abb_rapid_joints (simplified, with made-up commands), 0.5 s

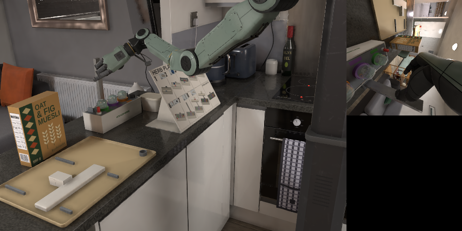R joints 22 48 58 54 -78 -134, 865 -126 229, 81 1 -58, -6 100 -7, 37, tips 20 17 148, 20 95 150, 8 52 89, -14 48 79. Torso joints 773. Base. Camera -173 976 603, 48 -80 -37, -86 -50 -4
MoveAbsJ [21.8,47.5,57.9,53.7,-78.5,-134.5], v10, fine, tool0;
g_MoveTo 36.8;
Set_thumb [19.8,17.5,148.4];
Set_index [19.8,94.8,150.1];
Set_middle [7.5,52.0,89.1];
Set_ring [-13.7,48.3,79.3];
Set_torso [773.4];
Set_base [0.0,0.0,0.0];

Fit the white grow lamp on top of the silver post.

MoveAbsJ [11.6,44.8,70.9,41.7,-91.5,-119.7], v300, fine, tool0;
Set_thumb [19.8,17.4,148.5];
Set_index [20.0,94.4,150.1];
Set_middle [7.5,52.0,89.2];
Set_ring [-13.8,48.3,79.4];
Set_base [0.1,0.0,0.0];
